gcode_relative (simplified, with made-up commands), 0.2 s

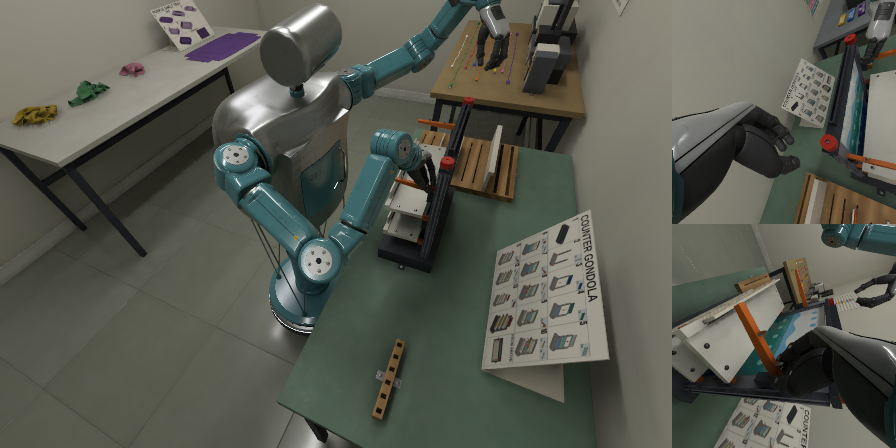R 448 60 1052, 46 11 -88, -13 99 5, 5, tips 15 38 124, 24 57 126, 7 57 125. L 431 441 1232, 0 0 -100, -87 50 0, 18, tips 15 -30 125, 24 -63 125, 6 -64 125. Base. Camera 618 -576 1600, -41 53 -74, 83 56 -5

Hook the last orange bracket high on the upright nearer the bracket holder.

T1 G91 G1 X0.0 Y0.0 Z0.0 A0.0 B0.0 C0.0 S0.0
T1 M100 (thumb) -0.8 -9.0 4.0
T1 M100 (index) 1.4 5.3 1.9
T1 M100 (middle) 0.1 3.8 1.9
T2 G91 G1 X0.0 Y0.0 Z0.0 A0.0 B0.0 C0.0 S22.3
T2 M100 (thumb) -0.1 2.6 0.3
T2 M100 (index) 0.0 -2.5 0.0
T2 M100 (middle) 0.0 -3.0 0.0
